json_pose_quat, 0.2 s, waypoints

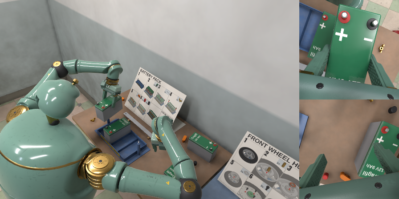R 436 -329 933, 20 -4 -98, 36 -93 11, 88. L 494 84 1005, -33 3 -94, 9 100 0, 65. Base. Camera -185 -624 1800, 66 42 -62, 55 -84 2
{"right": {"position": [0.436, -0.329, 0.933], "rotation": [0.039, 0.978, 0.185, 0.093], "gripper": 0.088}, "left": {"position": [0.494, 0.084, 1.005], "rotation": [0.167, -0.044, -0.985, -0.006], "gripper": 0.065}, "base": [0.000, 0.000, 0.000]}

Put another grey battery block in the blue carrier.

{"right": {"position": [0.433, -0.353, 0.934], "rotation": [0.038, 0.987, 0.106, 0.111]}, "left": {"position": [0.489, 0.081, 1.004], "rotation": [0.167, -0.097, -0.981, -0.015], "gripper": 0.055}}
